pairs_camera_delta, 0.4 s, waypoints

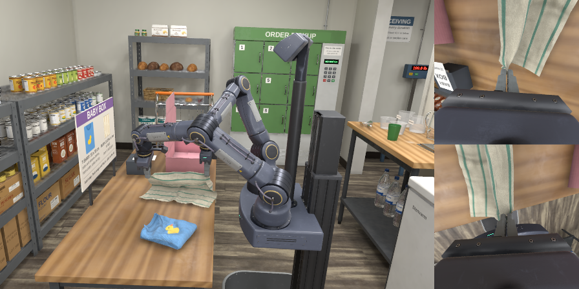R -45 122 1431, -2 88 47, 13 -46 88, 3. L -311 136 1464, -2 80 60, -7 60 -80, 3. Base. Camera 666, 4 -95 -30

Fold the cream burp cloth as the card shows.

R: position x=-4 y=+18 z=-23 rotation rx=+2.7 ry=-7.5 rz=-4.2 grip=+3 | L: position x=-3 y=+13 z=-12 rotation rx=+4.8 ry=+1.8 rz=+0.8 grip=+3 | base forward=+0 left=+0 turn_left=+0.0
